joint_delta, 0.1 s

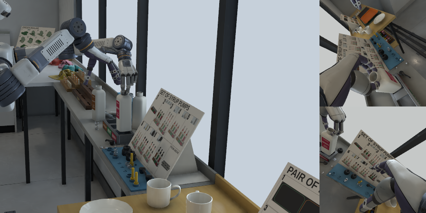R joints 13 92 24 115 -88 89 -154, 428 -428 336, 0 0 -100, 100 0 0, 96, tips 15 -12 123, 21 106 124, 4 106 125, -13 107 122, -28 104 102. L joints 98 -7 -84 43 117 -72 -45, 593 -174 237, 0 0 -100, 7 100 0, 24, tips 15 -27 124, 24 -66 125, 6 -66 125, -10 -43 56, -22 -42 51. Torso joints 632. Base. Camera 44 -1988 659, 36 90 -25, 93 -36 4

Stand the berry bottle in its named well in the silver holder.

R500499500500500500499500 L496486506469507482473485t501480494i498512496m501509497r500500500l500500500
